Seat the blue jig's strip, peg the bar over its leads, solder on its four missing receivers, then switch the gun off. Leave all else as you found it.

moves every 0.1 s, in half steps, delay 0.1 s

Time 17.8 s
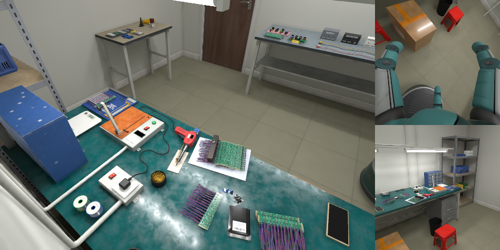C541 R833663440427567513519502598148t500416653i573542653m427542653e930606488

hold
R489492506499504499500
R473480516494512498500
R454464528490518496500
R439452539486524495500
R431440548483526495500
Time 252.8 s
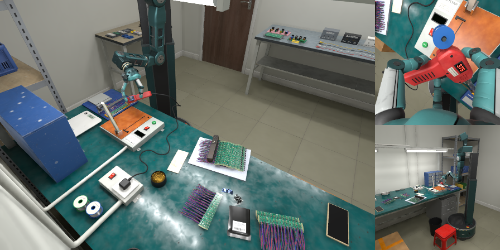C541 R427655494522587455425544549073t500469651i554531652m464521652e448629572

Ri464490495m533492489
Ri464489495m534491488
Ri464489495m534491488
R501504501i464489495m534492488
R504510501i464490496m534492489
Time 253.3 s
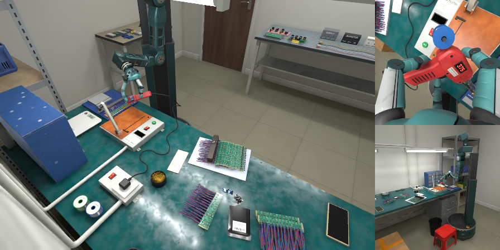C541 R427655494522587455425544548073t500469651i554531652m464521652e448629572

R504512501i464490496m534492489
R501508501i464489495m534492488
R501504501i464489495m534492488
R500502500i464489495m534492488
R500502500t500508498i464489496m534492489
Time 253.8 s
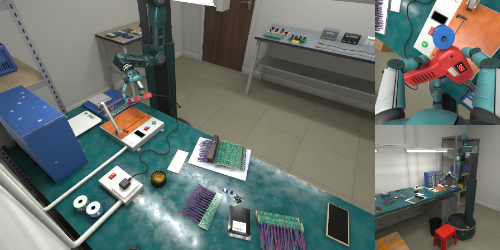C541 R428657494522587455425544548073t500469651i554531652m464521652e448629573

Ri464489495m534492489
R500500503i464489495m534492488
Ri464489495m534492488
Ri464489495m534493488
R500498500i464489495m534493488
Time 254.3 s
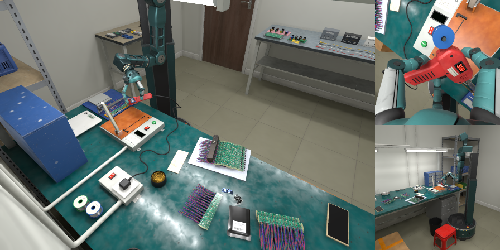C541 R428658494522587455425544548073t500469651i554531652m464521652e449629573

Ri464489495m534493488
Ri464489495m534493488
Ri464489495m535493488
Ri464489495m535493488
Ri464489495m534493488
Rt500507497i464489495m534493488
Ri464489495m535493488
Ri464489495m535493488
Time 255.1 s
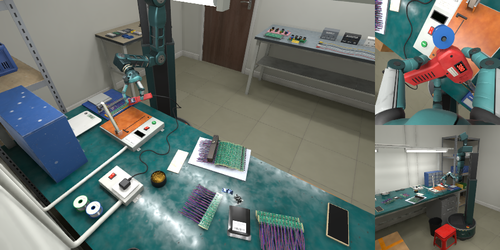C541 R428658494522587455425544548073t500469651i554531652m464521652e449629573

Ri464489495m535493488
Ri464489495m535493488
Ri464489495m535493488
Ri464489495m535493488
Ri464489495m535493488
Ri464489495m535493488
R499494499i464489495m535493488
R496484496i464489495m535493488
R494486492t500507498i464489495m534493488
R491496486i464489495m534494488
R491502489i464489495m535493488
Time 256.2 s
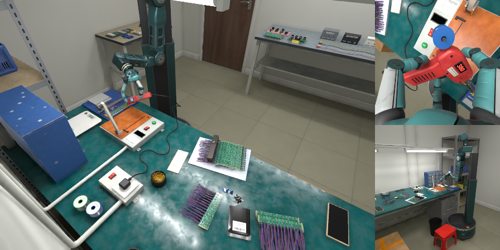C541 R427656493522587455425544548073t500469651i554531652m464521652e447629572

R496500496i464489495m535493488
Ri464489495m535493488
Ri464489495m535493488
Ri464489495m535493488
Ri464489495m535493488
Ri464489495m535493488
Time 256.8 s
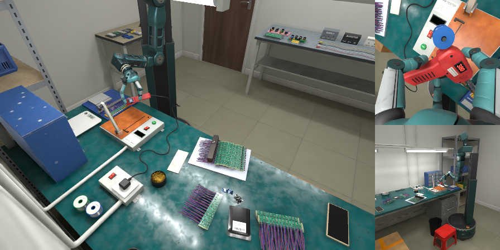C541 R426656492522587455425544548073t500469651i554531652m464521652e446629570

Ri464489495m535493488
R500502500i464489495m535493488
R500504500i464489495m535493488
R500504500i464489495m535493488
R500504500i464489495m535493488
R501504501i464489495m535493488
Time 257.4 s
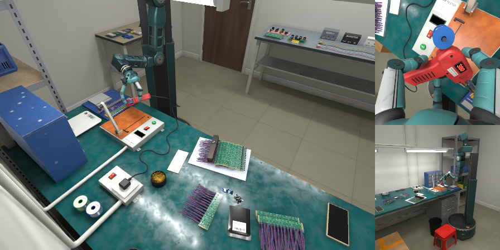C541 R426657491522587455425544548073t500469651i554531652m464521652e446629570

Ri464489495m535493488
Ri464489495m535493488
Ri464489495m535493488
Ri464489495m535493488
Ri464489495m535493488
Ri464489495m535493488
Ri464489495m535493488
Ri464489495m535493488
Ri464489495m535493488
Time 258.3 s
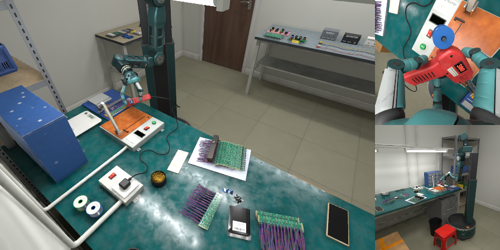C541 R426658492522587455425544548073t500469651i554531652m464521652e447629571

Ri464489495m535493488
Ri464489495m535493488
Ri464489495m535493488
Ri464489495m535493488
Ri464489495m535493488
Ri464489495m535493488
Ri464489495m535493488
Ri464489495m535493488
Ri464489495m535493488
R500498500i464489495m535493488
R497490497i464489495m535493488
R494484495i464489495m535493488
R492488491t499506498i464489495m535493488
R491498486i464489495m535493488
